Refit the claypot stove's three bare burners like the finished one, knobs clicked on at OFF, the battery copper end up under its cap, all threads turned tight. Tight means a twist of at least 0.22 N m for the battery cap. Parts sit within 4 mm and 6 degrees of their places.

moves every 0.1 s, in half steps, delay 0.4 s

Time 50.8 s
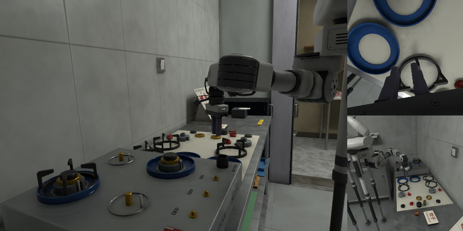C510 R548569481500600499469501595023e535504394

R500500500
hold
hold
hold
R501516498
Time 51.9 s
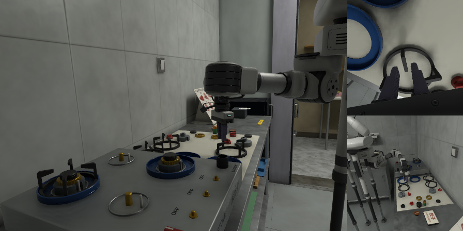C510 R553579487500600500470500595023e533508400

R500500500
hold
hold
hold
hold
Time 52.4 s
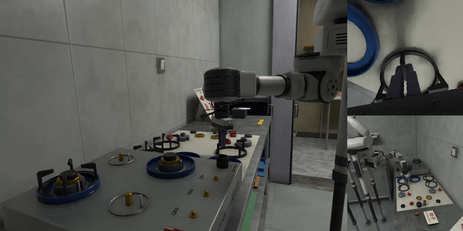C510 R553584487501600500470501595007e532510401

R499498498
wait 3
R499480498
R497458497500504500500e504486493
R489430488500510500500
R477408475500516500500
R463408462502526499500
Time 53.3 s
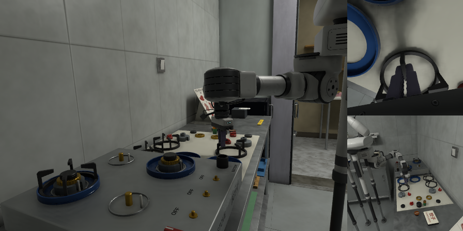C510 R553583487501600500470501595007e532510400

R454420452502534499500
R449438447499536498500
R447452446498536499500
R447462446500538500500e529514451
R447468448500538500500e527518452
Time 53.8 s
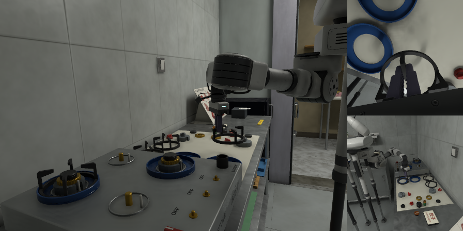C510 R547563481500600500486500599007e537502392

R449474447500538500500
R449478447500536500500
R449482445499536498500
R447484446498538499500e525492471
R447486448498538501500e528476474
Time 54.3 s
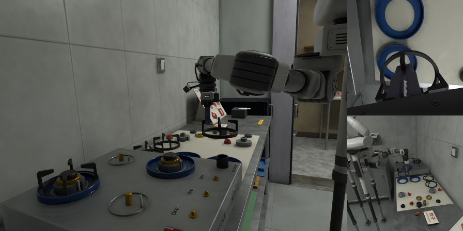C510 R533552466500600500521500598007e545502378

R447488448500538500500e525486477
R449490445499538498500
R449492445499538498500
R449492447498538499500e515486488
R447494448498538501500e516476490
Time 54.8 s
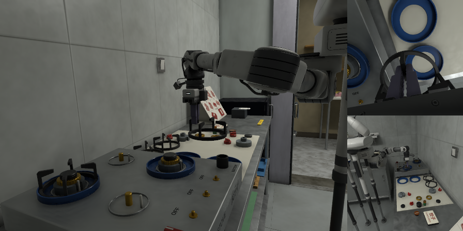C510 R518548451499600500554500584007e553502369

R447494448498538501500e509492494
R449496445500536500500e505506495
R449498447499536498500
R452498450498536499500
R463498462498528501500
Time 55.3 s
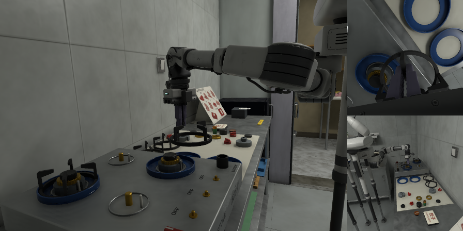C510 R504547436500600500581500559007e558501365

R475496475498518501500
R489496488
R497496497498502501500
hold
hold
